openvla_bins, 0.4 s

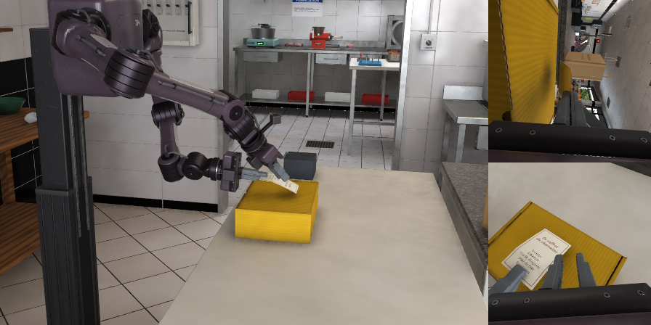R 104 35 1600, 57 65 51, 48 24 -84, 20. L 56 40 1680, 98 14 -16, 9 -95 -28, 0. Base. Camera 627, 1 -96 -27

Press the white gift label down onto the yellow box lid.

145 143 163 128 128 128 46 127 139 130 128 128 128 1 128 128 128
